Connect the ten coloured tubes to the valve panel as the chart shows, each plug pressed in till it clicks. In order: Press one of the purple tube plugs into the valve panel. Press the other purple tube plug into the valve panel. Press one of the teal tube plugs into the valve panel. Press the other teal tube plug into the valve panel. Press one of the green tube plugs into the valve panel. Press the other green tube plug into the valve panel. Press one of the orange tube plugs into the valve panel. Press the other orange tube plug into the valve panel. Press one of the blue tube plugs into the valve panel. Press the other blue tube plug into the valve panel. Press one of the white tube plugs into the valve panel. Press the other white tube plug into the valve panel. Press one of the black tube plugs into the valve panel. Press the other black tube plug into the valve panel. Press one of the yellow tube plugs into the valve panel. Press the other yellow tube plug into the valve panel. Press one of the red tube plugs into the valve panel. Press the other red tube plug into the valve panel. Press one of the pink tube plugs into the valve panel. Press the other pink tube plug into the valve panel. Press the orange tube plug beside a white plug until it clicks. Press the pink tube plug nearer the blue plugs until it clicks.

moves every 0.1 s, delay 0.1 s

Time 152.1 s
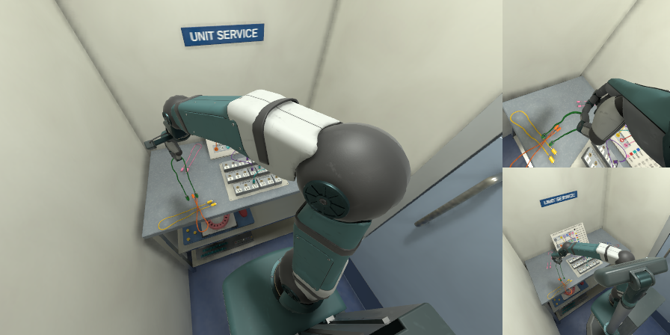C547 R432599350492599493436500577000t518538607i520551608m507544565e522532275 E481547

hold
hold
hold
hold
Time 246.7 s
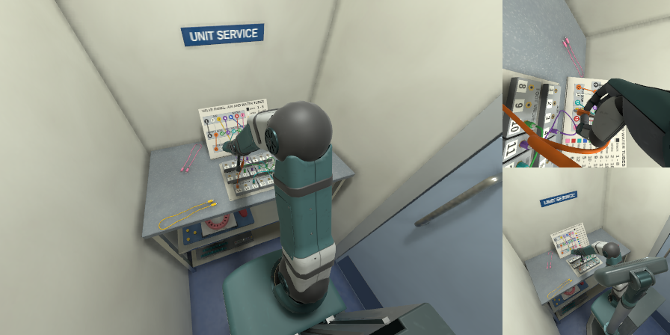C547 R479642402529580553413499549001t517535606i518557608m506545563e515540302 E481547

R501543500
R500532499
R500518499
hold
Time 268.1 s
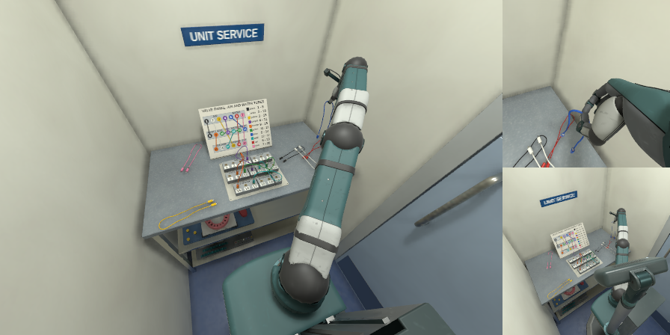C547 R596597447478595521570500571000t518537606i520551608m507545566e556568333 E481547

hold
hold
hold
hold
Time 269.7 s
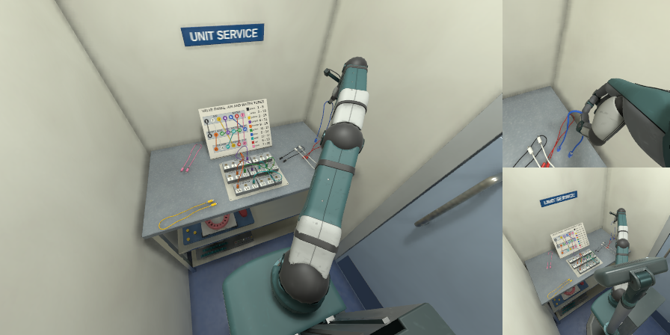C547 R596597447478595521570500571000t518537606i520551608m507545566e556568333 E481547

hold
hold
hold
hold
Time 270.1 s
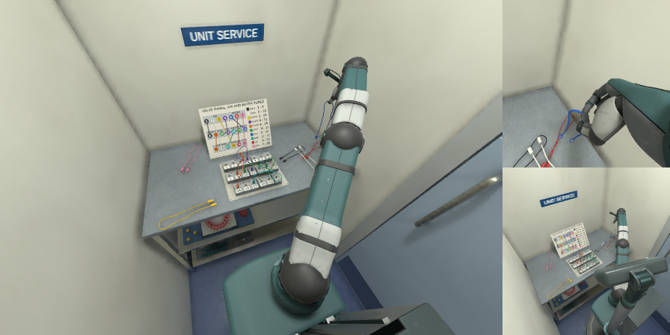C547 R596597447478595521570500571000t518537606i520551608m507545566e556568333 E481547

hold
hold
hold
hold
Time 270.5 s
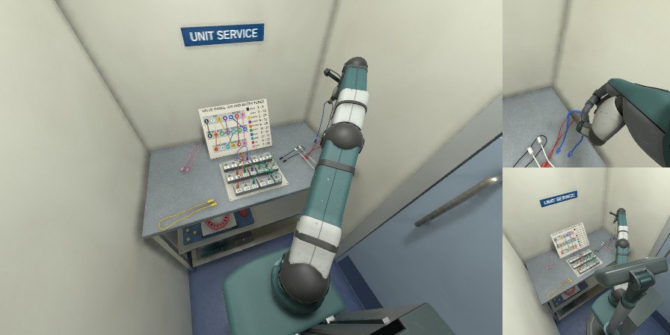C547 R596597447478595521570500571000t518537606i520551608m507545566e556568333 E481547

hold
hold
hold
hold
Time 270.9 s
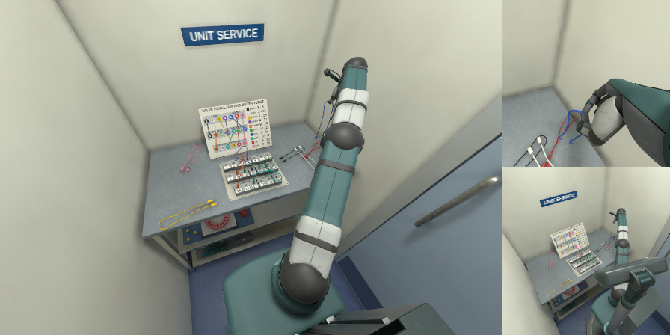C547 R596597447478595521570500571000t518537606i520551608m507545566e556568333 E481547

hold
hold
hold
hold
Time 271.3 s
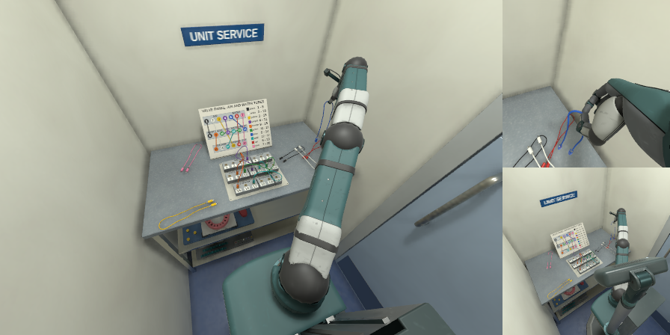C547 R596597447478595521570500571000t518537606i520551608m507545566e556568333 E481547

hold
hold
hold
hold
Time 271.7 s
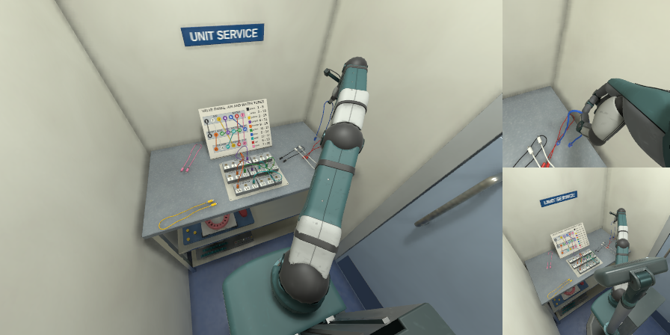C547 R596597447478595521570500571000t518537606i520551608m507545566e556568333 E481547

hold
hold
hold
hold
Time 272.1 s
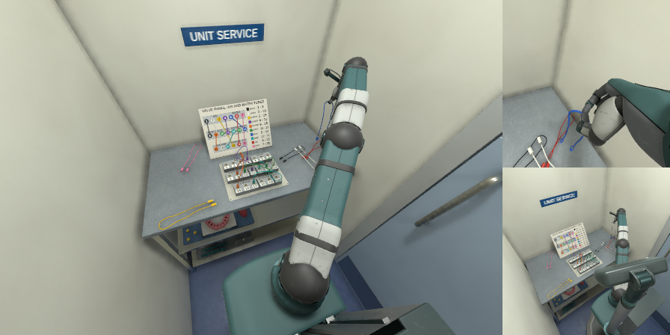C547 R596597447478595521570500571000t518537606i520551608m507545566e556568333 E481547

hold
hold
hold
hold
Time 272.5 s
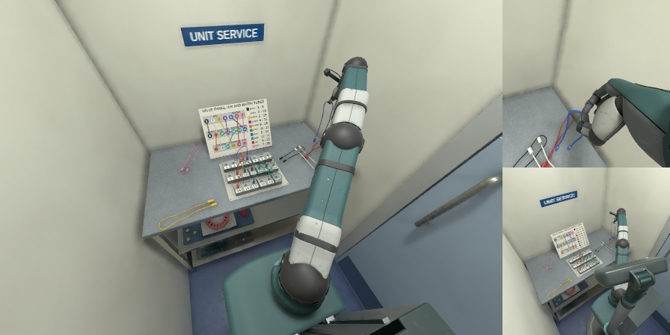C547 R596597447478595521570500571000t518537606i520551608m507545566e556568333 E481547

hold
hold
hold
hold
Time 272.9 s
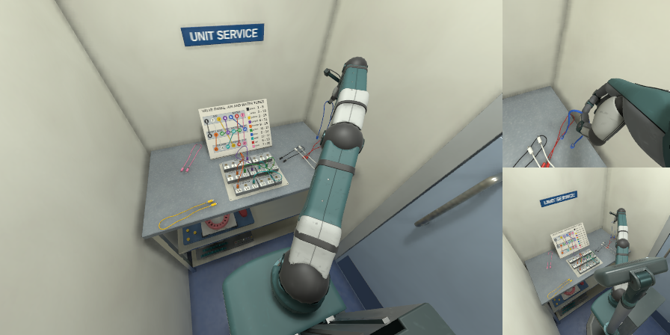C547 R596597447478595521570500571000t518537606i520551608m507545566e556568333 E481547

hold
hold
hold
hold
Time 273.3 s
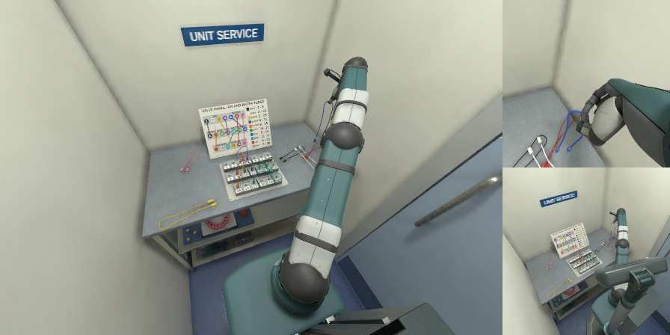C547 R596597447478595521570500571000t518537606i520551608m507545566e556568333 E481547

hold
hold
hold
hold
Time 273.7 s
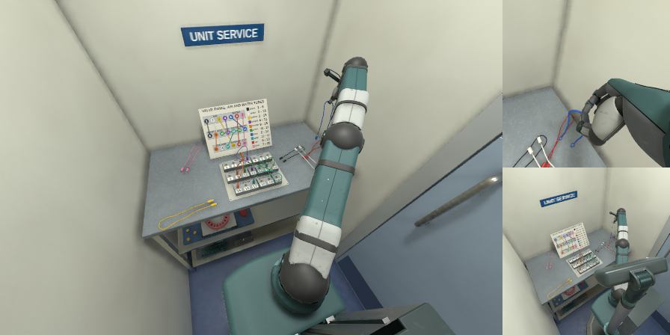C547 R596597447478595521570500571000t518537606i520551608m507545566e556568333 E481547

hold
hold
hold
hold
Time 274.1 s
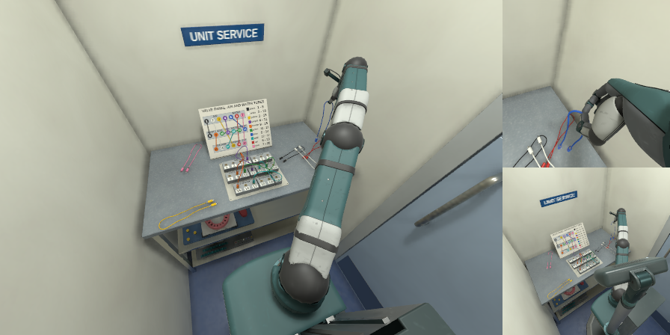C547 R596597447478595521570500571000t518537606i520551608m507545566e556568333 E481547

hold
hold
hold
hold
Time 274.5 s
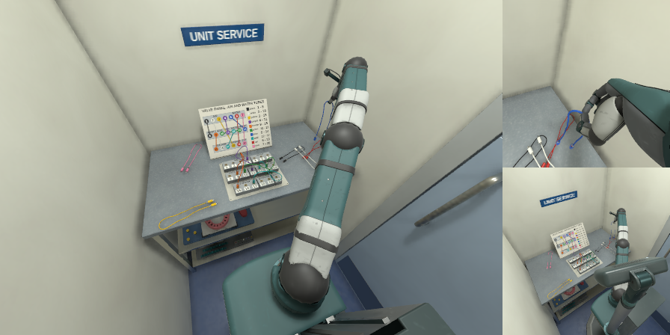C547 R596597447478595521570500571000t518537606i520551608m507545566e556568333 E481547

hold
hold
hold
hold
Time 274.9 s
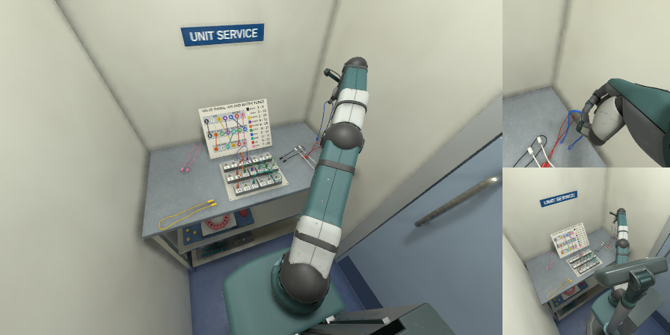C547 R596597447478595521570500571000t518537606i520551608m507545566e556568333 E481547

hold
hold
hold
hold
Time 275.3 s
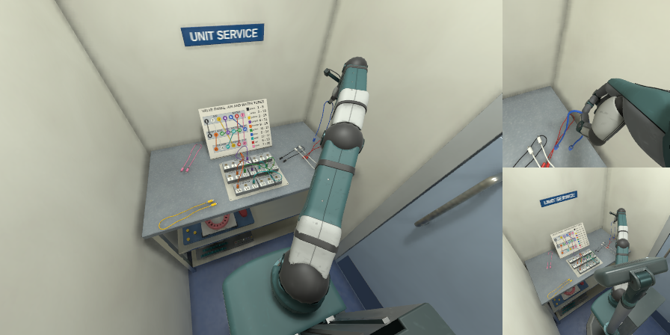C547 R596597447478595521570500571000t518537606i520551608m507545566e556568333 E481547

hold
hold
hold
hold
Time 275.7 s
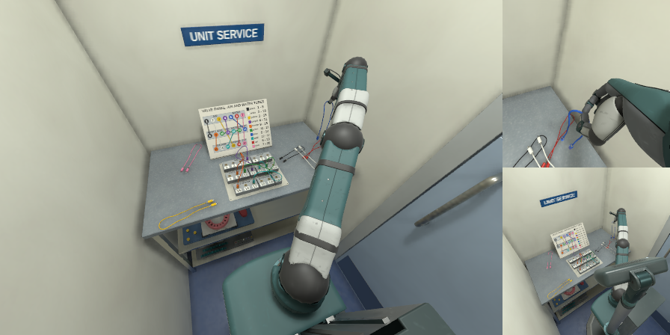C547 R596597447478595521570500571000t518537606i520551608m507545566e556568333 E481547

hold
hold
hold
hold
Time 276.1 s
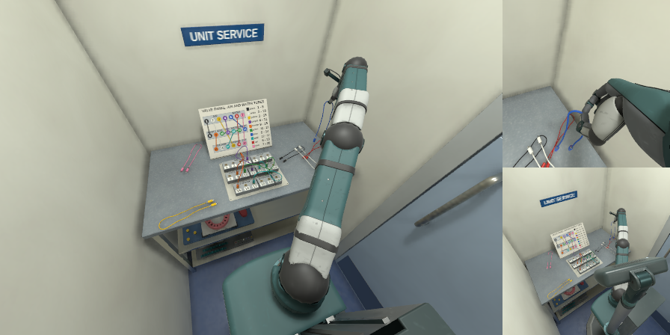C547 R596597447478595521570500571000t518537606i520551608m507545566e556568333 E481547

hold
hold
hold
hold
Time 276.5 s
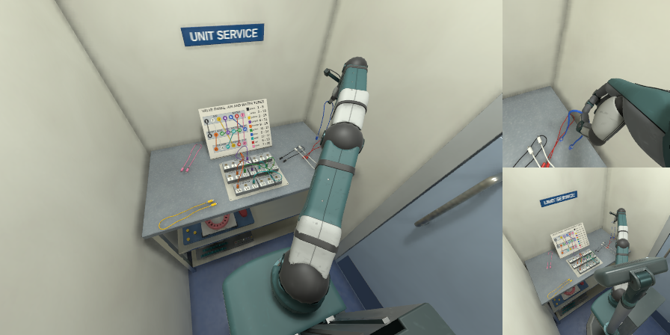C547 R596597447478595521570500571000t518537606i520551608m507545566e556568333 E481547

hold
hold
hold
hold
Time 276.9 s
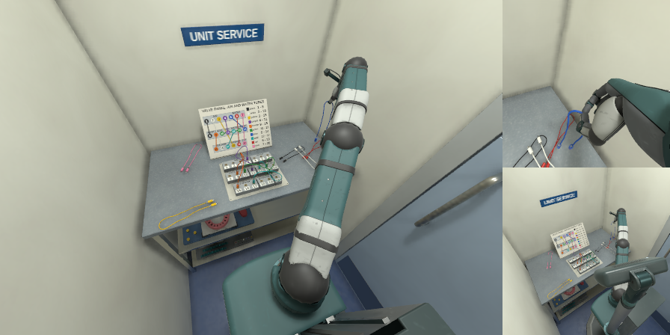C547 R596597447478595521570500571000t518537606i520551608m507545566e556568333 E481547

hold
hold
hold
hold
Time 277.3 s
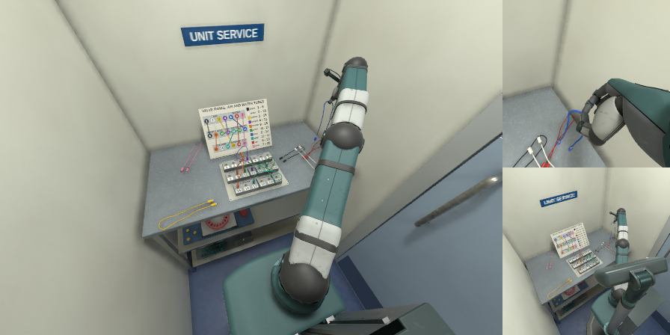C547 R596597447478595521570500571000t518537606i520551608m507545566e556568333 E481547

hold
hold
hold
hold
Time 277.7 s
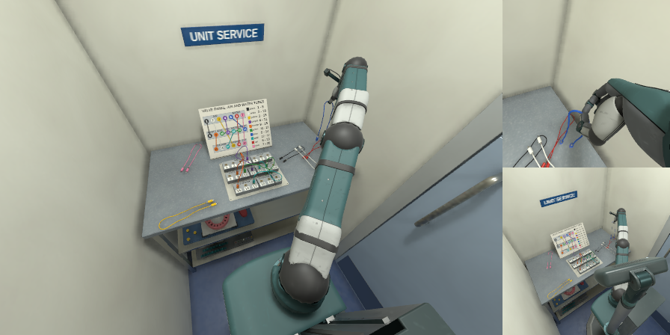C547 R596597447478595521570500571000t518537606i520551608m507545566e556568333 E481547

hold
hold
hold
hold
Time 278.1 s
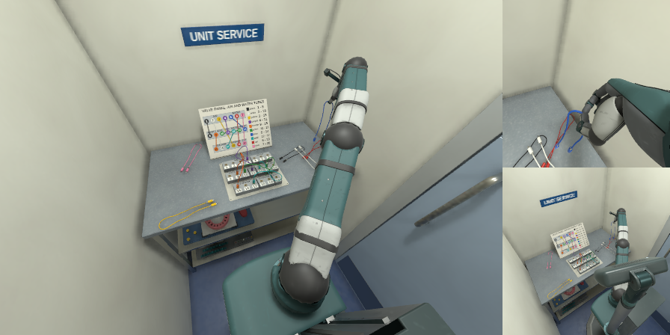C547 R596597447478595521570500571000t518537606i520551608m507545566e556568333 E481547

hold
hold
hold
hold
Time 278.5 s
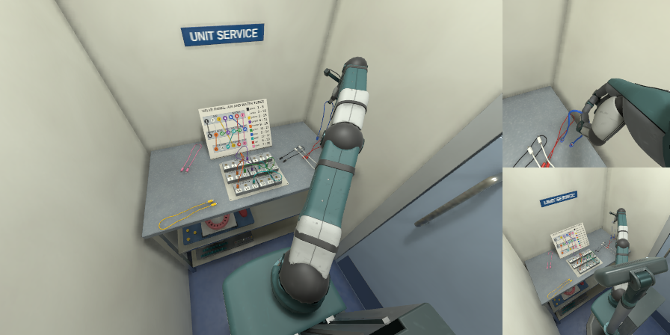C547 R596597447478595521570500571000t518537606i520551608m507545566e556568333 E481547

hold
hold
hold
hold
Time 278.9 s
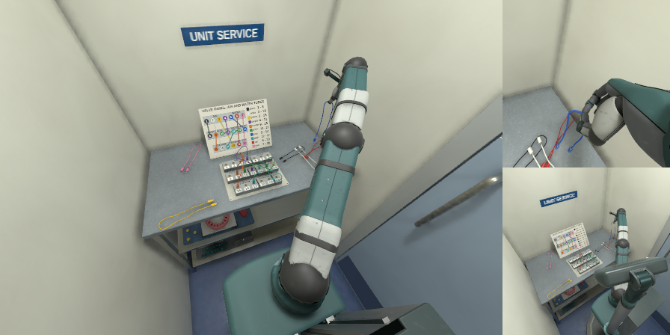C547 R596597447478595521570500571000t518537606i520551608m507545566e556568333 E481547

hold
hold
hold
hold
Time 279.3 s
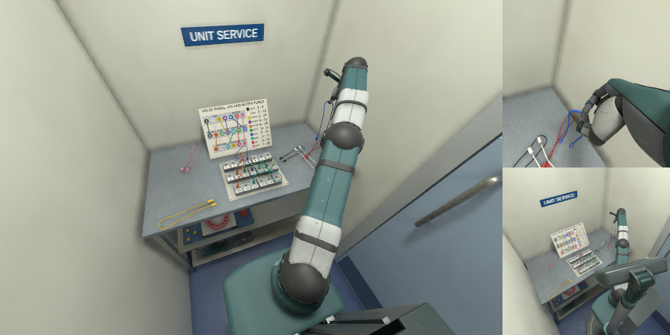C547 R596597447478595521570500571000t518537606i520551608m507545566e556568333 E481547

hold
hold
hold
hold
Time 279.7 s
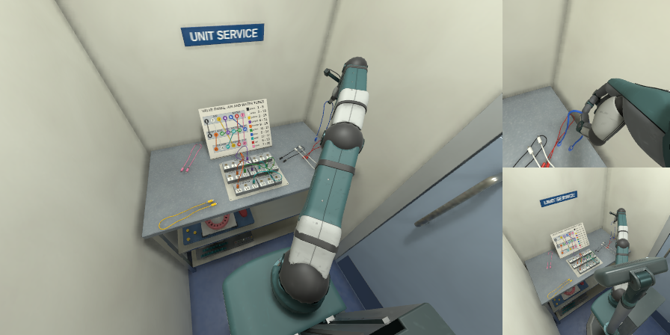C547 R596597447478595521570500571000t518537606i520551608m507545566e556568333 E481547

hold
hold
hold
hold
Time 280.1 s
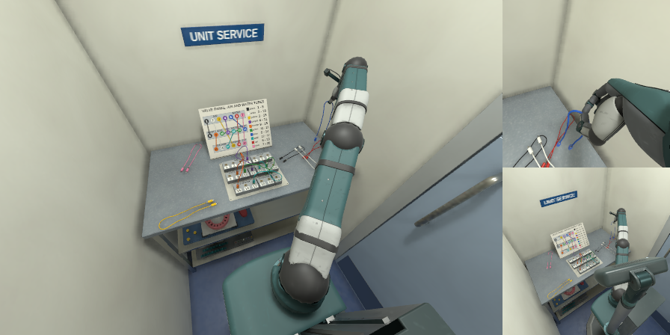C547 R596597447478595521570500571000t518537606i520551608m507545566e556568333 E481547

hold
hold
hold
hold
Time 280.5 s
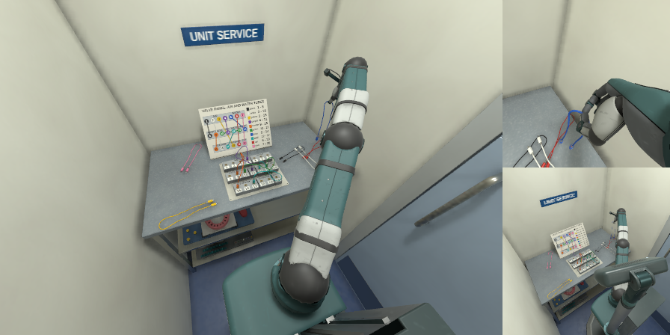C547 R596597447478595521570500571000t518537606i520551608m507545566e556568333 E481547

hold
hold
hold
hold
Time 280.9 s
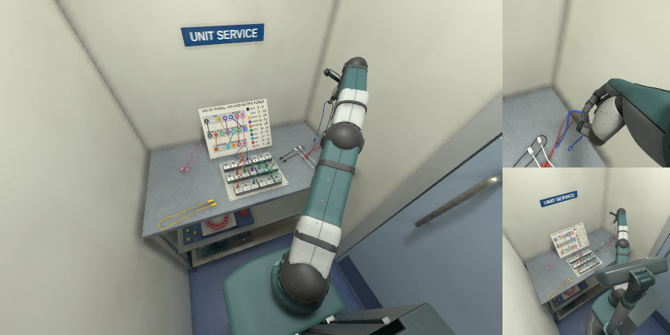C547 R596597447478595521570500571000t518537606i520551608m507545566e556568333 E481547

hold
hold
hold
hold
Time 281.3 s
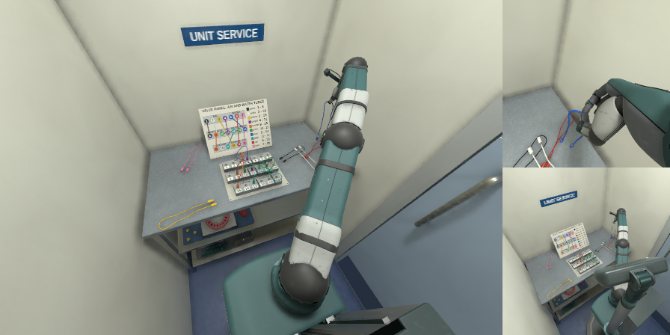C547 R596597447478595521570500571000t518537606i520551608m507545566e556568333 E481547

hold
hold
hold
hold
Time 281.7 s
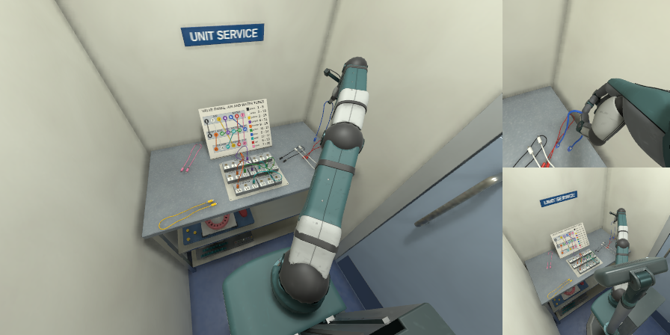C547 R596597447478595521570500571000t518537606i520551608m507545566e556568333 E481547

hold
hold
hold
hold
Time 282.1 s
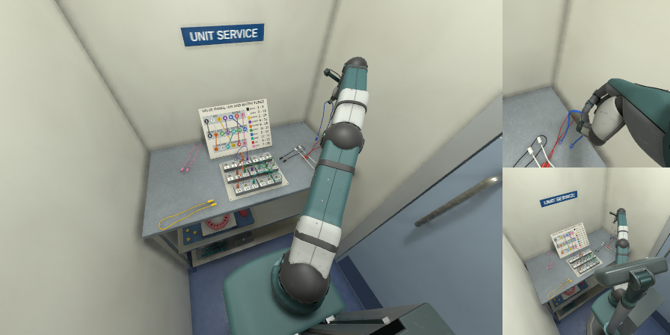C547 R596597447478595521570500571000t518537606i520551608m507545566e556568333 E481547

hold
hold
hold
hold
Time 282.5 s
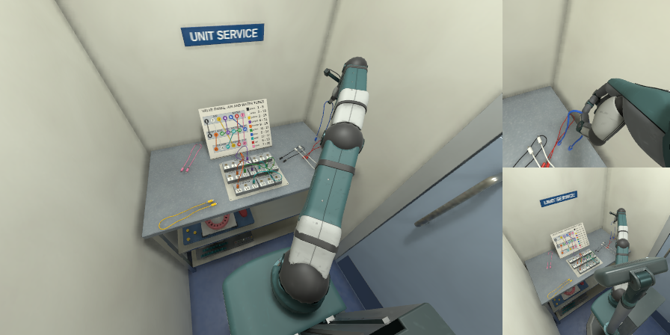C547 R596597447478595521570500571000t518537606i520551608m507545566e556568333 E481547

hold
R491504491
R481509480500499500500
R470512468500498500500
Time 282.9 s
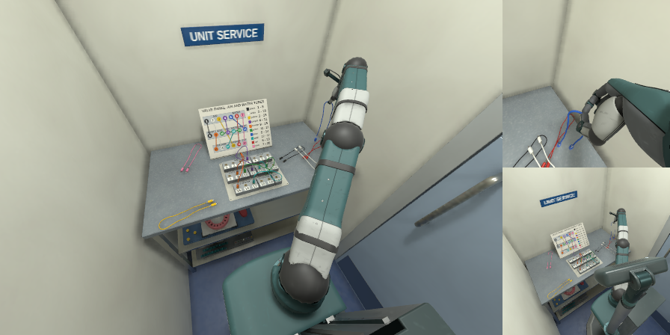C547 R594598446478595521570500571000t518537606i520551608m507545566e555565331 E481547

R465516462500497500500i500495497
R463520460500497500500t500505497i501495496m500500499
R462521459499496500500t500506497i501494496m500500498
R464523459499496500500
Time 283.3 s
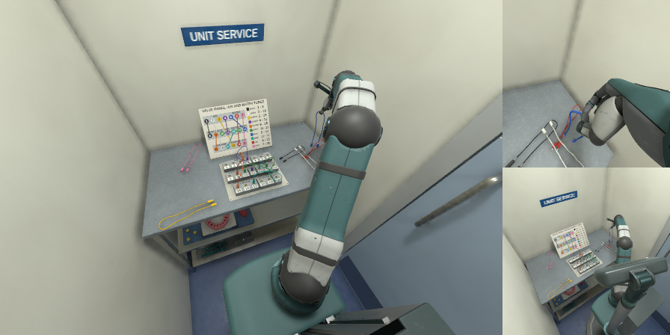C547 R581604432477595522568499574000t518537606i519551608m507545565e546547314 E481547

R469528462t500507497i501493496m500500498
R485538470
R502547480498502501500t500506497i501494496
R519550491499504501500
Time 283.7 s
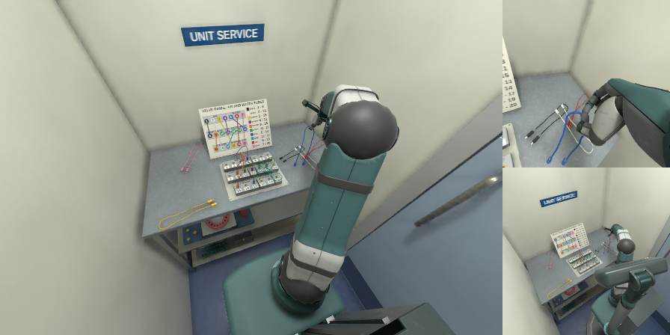C547 R570616416477595521565499576000t518537606i520551608m507545563e540539302 E481547

R529550497499505500500t500503498i500496497
R533549500499505500500m500500501
R534548501500506500500m500500502
R535547501500506500500t500505498
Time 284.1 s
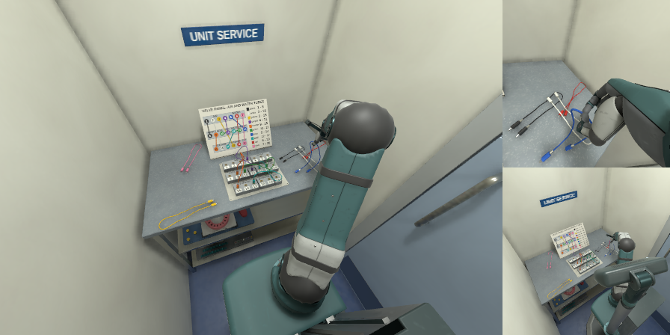C547 R579637414478595521570501572000t518537606i519551608m507545563e545544309 E481547

R535546500500506500500i501495497m500500501
R536545500501505499500t500506497i501494496m500500499
R535543501501505499500
R535542501500505500500t501507497i502493496
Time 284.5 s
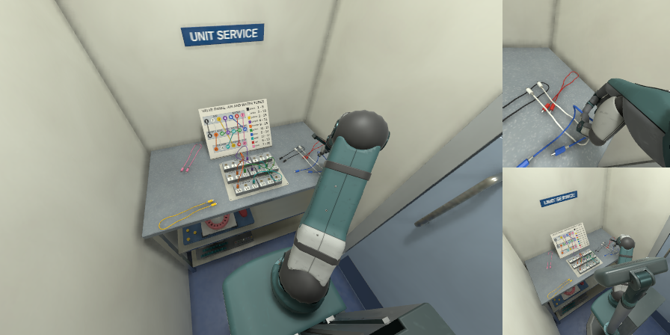C547 R593656415479595523575501566000t518537606i519551608m507545564e554553319 E481547

R535542500500505500500i502493495
R535542500501505500500i501493495
R533540500501505499500i497494496
R525534500
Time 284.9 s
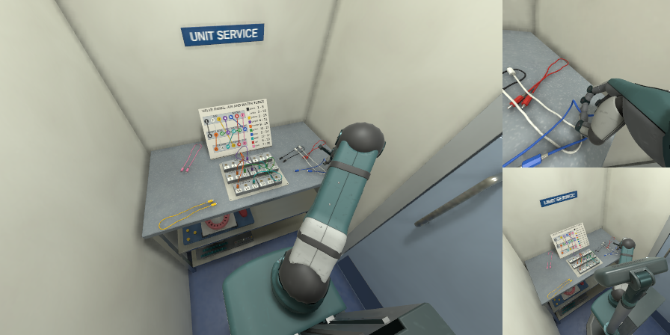C547 R607674416481595524580501560000t520537607i524550608m507545563e563565327 E481547

R515526500500502500500m500501499
R507514499t500507496i500493495
Rt500505497i501494496
R501500499t500504498i500496497m500500501
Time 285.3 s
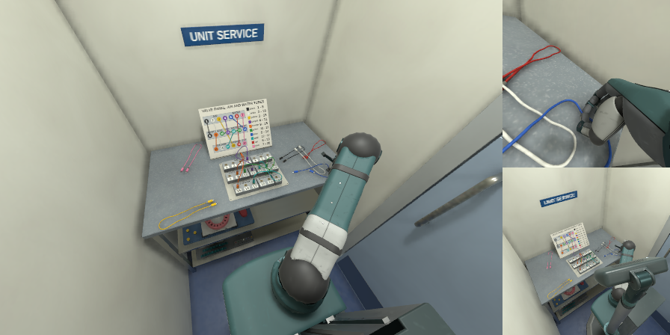C547 R614685416482595525582501557000t518537607i520551608m507545563e569574330 E481547

Rm500499502
Rt500504498
Rt500497501i500504500m500500502
Rt498485503i497518502m500497504
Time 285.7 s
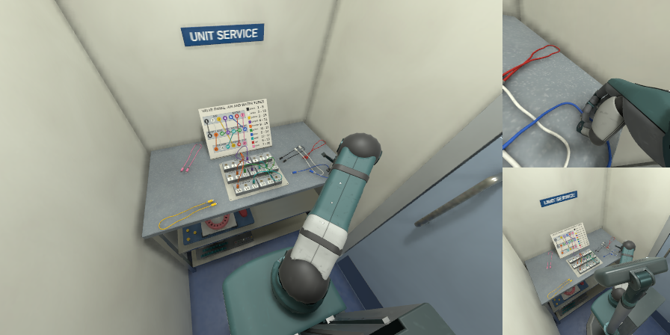C547 R615685416482595525582501557000t518537607i519551608m507545564e569574330 E481547

Rt498477503i497524503m500499505
Rt497480503i497525502m500500506
Rt498484501i498517500m499500506
R499502500500500500500t498488499i498512499m499500505
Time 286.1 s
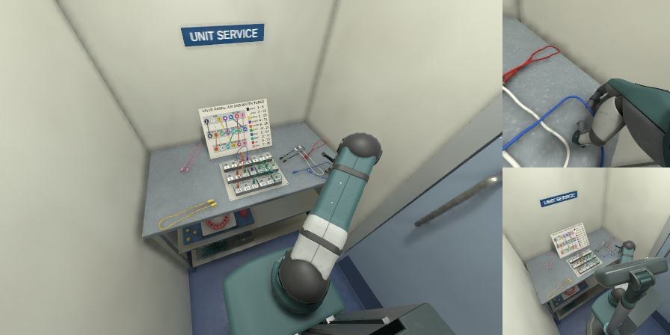C547 R615685416482595525582500557023t516520609i516572610m507543569e569574331 E481547

Rt498489499i498508499
R499501500i499505500
R500491500t500496500i500501501
R500480500i500497501
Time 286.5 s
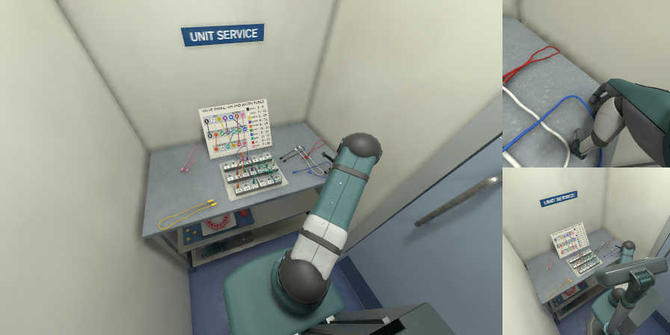C547 R615684416482595525582500557041t515508609i515584610m506543574e569574330 E481547

R500468500t501504501i501496501
R500463499t501506501
R500467500i500498500
R500475500
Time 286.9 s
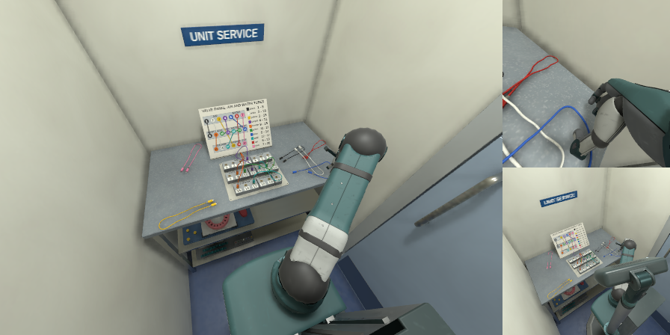C547 R615673416482595525582500557038t515510609i515581611m506543574e566567327 E481547

R500486501
Rt500501500
hold
hold
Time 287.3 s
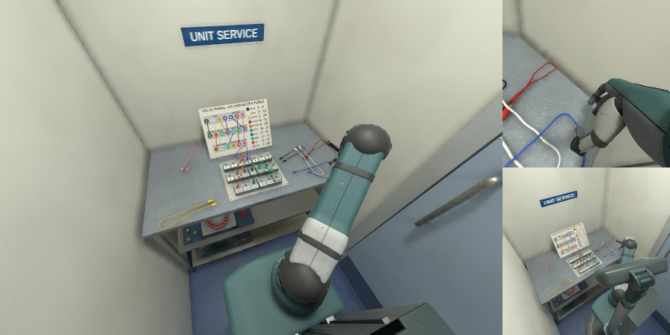C547 R615666416482595525582500557034t515513610i515580611m506543574e565564324 E481547

R490503495500499500500t500502499i500498499
R480507490500497499500t500502500i500497499
R469511484499495499500t501504497i501496497
R461514480498494499500t502509497i502490498
